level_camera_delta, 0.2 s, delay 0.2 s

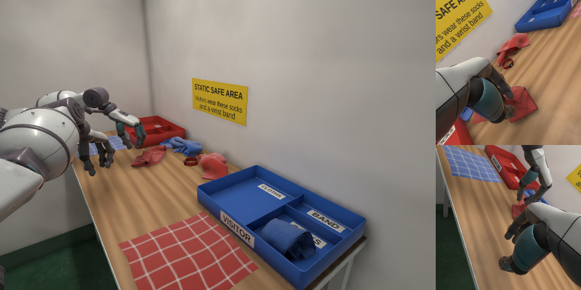R -431 384 771, 0 100 0, 21 0 98, 42, tips 21 26 153, 30 89 155, 6 89 155. L -378 386 996, 9 100 -1, -99 9 -6, 14, tips 21 -40 154, 30 -75 155, 6 -75 155. Base. Camera 477, 0 36 93, 100 -1 0

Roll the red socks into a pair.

R500500500500500500501t500500500i500501500m500499500 L517533499501499495486t501489497i500507498m500505498 B500500500
